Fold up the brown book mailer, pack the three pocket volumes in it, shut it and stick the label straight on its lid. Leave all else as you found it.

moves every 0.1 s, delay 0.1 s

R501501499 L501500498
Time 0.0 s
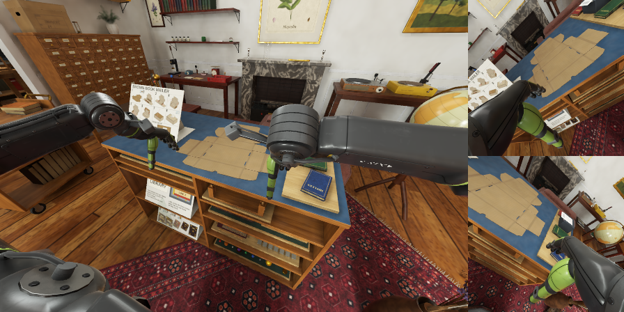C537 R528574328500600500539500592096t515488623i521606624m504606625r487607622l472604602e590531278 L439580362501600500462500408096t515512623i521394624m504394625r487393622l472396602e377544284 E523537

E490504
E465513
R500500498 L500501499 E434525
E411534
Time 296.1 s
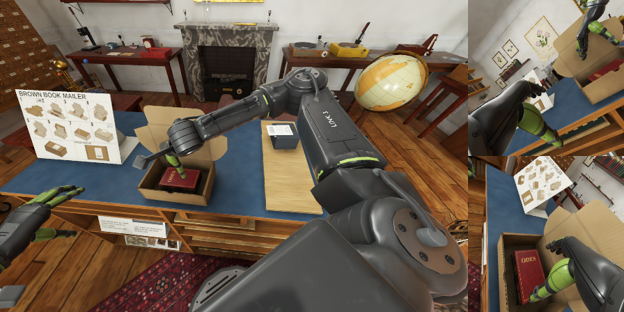C546 R450601340493600506428491569096t515490624i521604625m504604625r487605621l473600605e543542345 L389604299503579561496561421096t515512623i521394624m504394626r487393621l472396602e404613186 E469547

R508500499501482501500
R508500500501482501500
R506501500500487501500
R503501501500494501500
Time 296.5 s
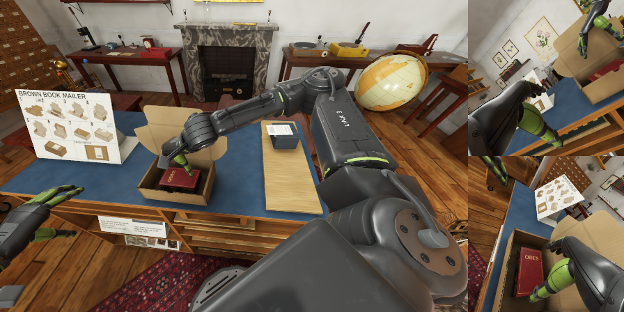C546 R453600339490599506414489549096t515490624i521604625m504604625r487605621l473600605e551542345 L389603299503579561496561421096t515512623i521394624m504394626r487393621l472396602e404613186 E469547

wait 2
R500502501
hold
R501502501 L501501502
R501502501 L501502504
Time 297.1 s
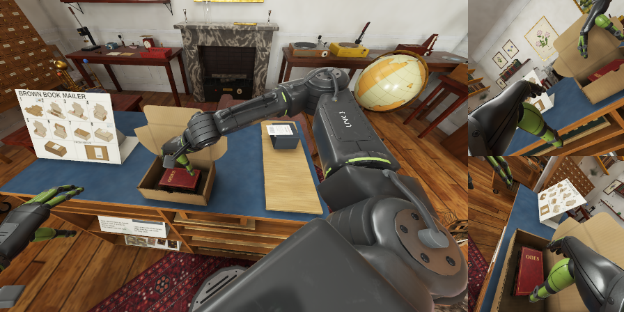C546 R453600339490599506413489548096t515490624i521604625m504604625r487605621l473600605e552542345 L389603299503579561497561421096t515512623i521394624m504394626r487393621l472396602e404613186 E469547

hold
hold
hold
R501502501
B500505494
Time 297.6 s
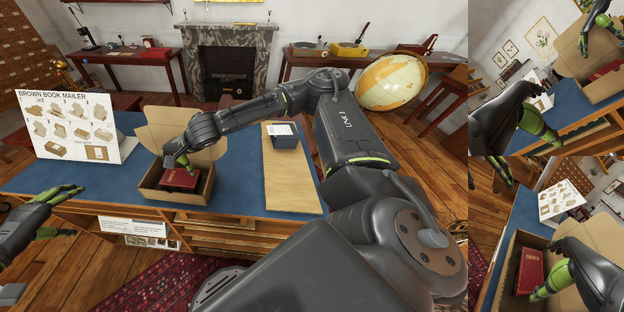C546 R453600339490599506413489548096t515490624i521604625m504604625r487605621l473600605e552542345 L389604300503579561496561421096t515512623i521394624m504394626r487393621l472396602e404613187 E469547

B499513484
R499502501500500499500 B498523472
B498533461
B498541451
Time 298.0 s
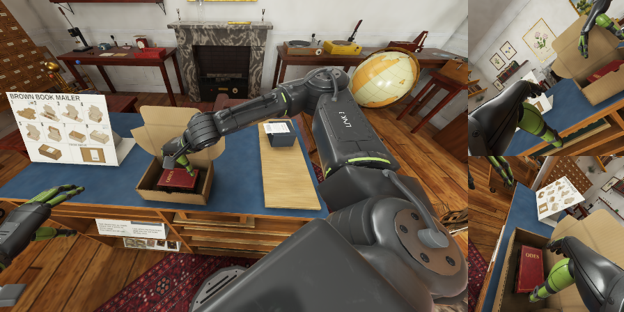C547 R452601338491599505413489548096t515490624i521604625m504604625r487605621l473600605e550541341 L389603299502579561496561421096t515512623i521394624m504394626r487393621l472396602e400613185 E469547

B498548442
B498554435
B499558430
L499501499 B499561427
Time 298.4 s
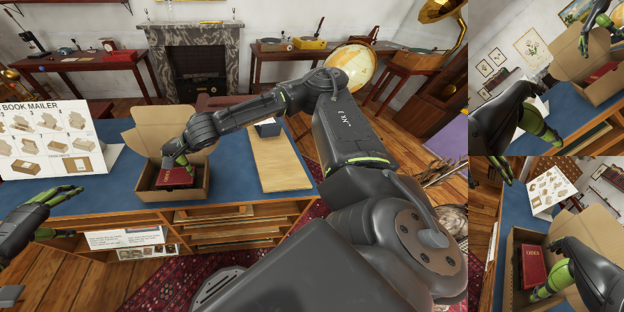C547 R453600338491599505413489548096t515490624i521604625m504604625r487605621l473600605e551541340 L389603299502579561496561421096t515512623i521394624m504394626r487393621l472396602e399613186 E469547

R499501500 B499562426
B498561426
B499559428
B499556433
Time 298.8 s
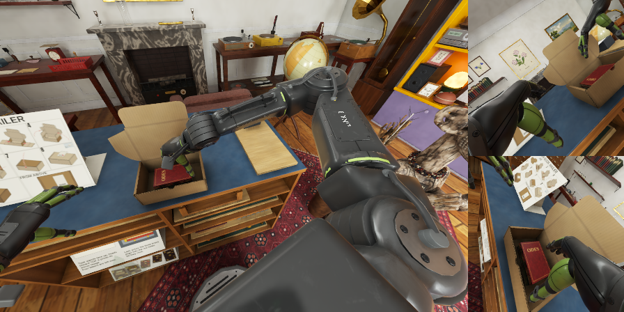C547 R453600338491599505413489548096t515490624i521604625m504604625r487605621l473600605e552541341 L389604299503579561497561421096t515512623i521394624m504394626r487393621l472396602e400613186 E469547

B498551440
B498544447
B498536456
B499527467
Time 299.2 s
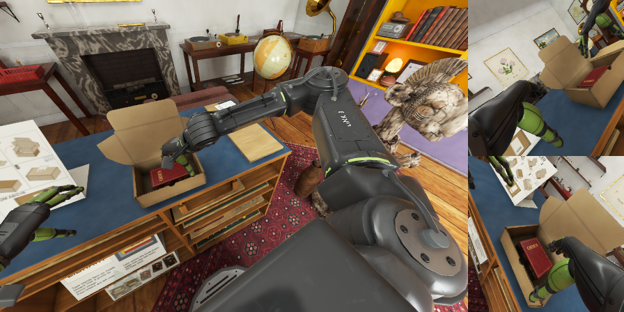C547 R453600338491599506413489548096t515490624i521604625m504604625r487605621l473600605e552541343 L389604299503579561497561421096t515512623i521394624m504394626r487393621l472396602e402613186 E469547

B499518478
B499508490
hold
hold
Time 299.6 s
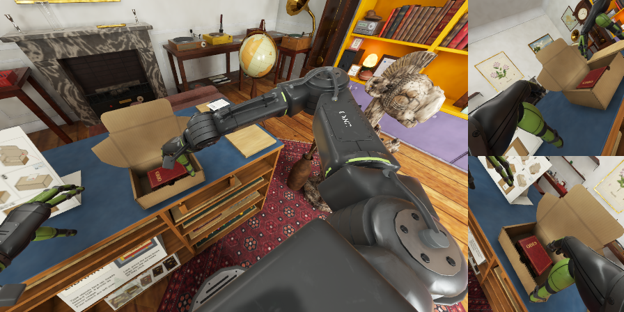C547 R453601338491599505413490548096t515490624i521604625m504604625r487605621l473600605e552541344 L390604299503579561497561421096t515512623i521394624m504394626r487393621l472396602e405613186 E469547

hold
hold
hold
hold
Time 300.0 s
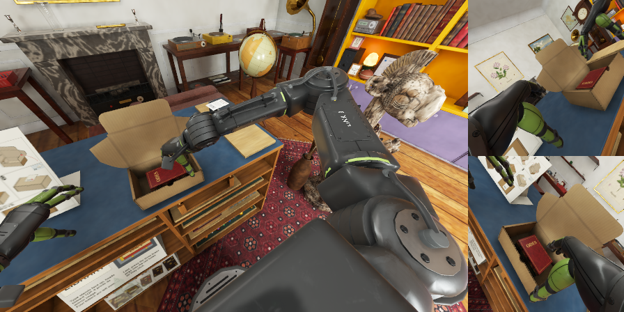C547 R453600337491599505413489548096t515490624i521604625m504604625r487605621l473600605e551541343 L389603299503579561497561421096t515512623i521394624m504394626r487393621l472396602e403613185 E469547

hold
hold
Re500503500
Re504519502
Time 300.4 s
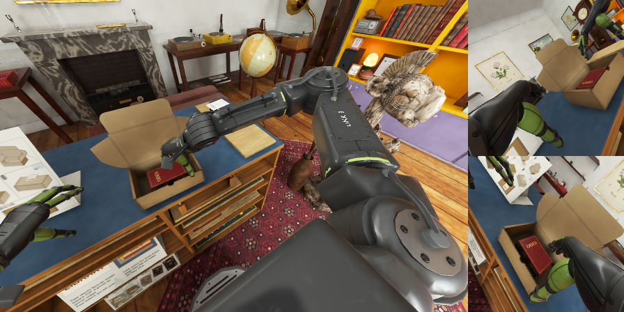C547 R453600338491599505413489548096t515490624i521604625m504604625r487605621l473600605e551542344 L389603299503579561497561421096t515512623i521394624m504394626r487393621l472396602e404613185 E469547

R500501499e505531503
Re503534501 Le499496500
Re502534500
R501501499e499536498
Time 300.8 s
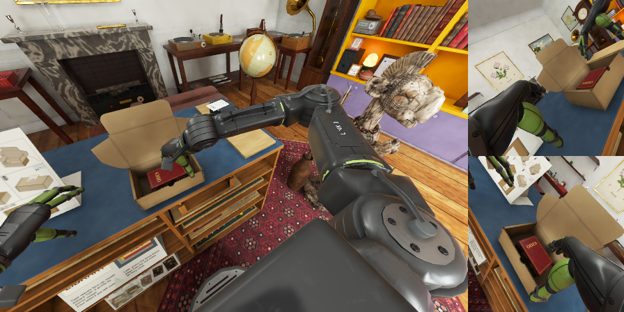C547 R453601337491599505413490548096t515490624i521604625m504604625r487605621l473600605e552557344 L389604299503579561497561421096t515512623i521394624m504394626r487393621l472396602e404613185 E469547

Re498535497
Re497534495
Re495536493
R501500500500500501500e493536491
